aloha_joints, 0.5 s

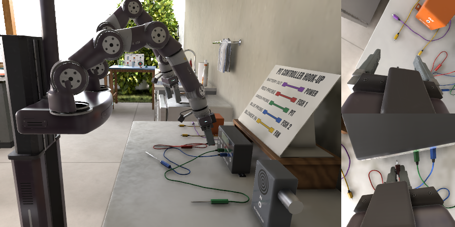R joints -21 51 14 82 -27 16 47, 567 -20 63, 34 0 -94, -1 -100 0, 13. L joints 20 19 16 116 -4 13 6, 437 331 174, 27 12 -96, 38 -92 0, 94. Torso joints 781. Base. Camera 322 -999 444, 7 96 -26, 100 -7 3
[0.353, 0.326, 0.273, 2.018, -0.063, 0.222, 0.097, 1.00, -0.374, 0.890, 0.242, 1.424, -0.466, 0.283, 0.813, 0.14, 0.781, 0.000, 0.000, 0.000]

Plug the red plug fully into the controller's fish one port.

[0.353, 0.326, 0.274, 2.018, -0.064, 0.222, 0.099, 1.00, -0.340, 0.936, 0.216, 1.388, -0.418, 0.290, 0.733, 0.00, 0.781, 0.000, 0.000, 0.000]
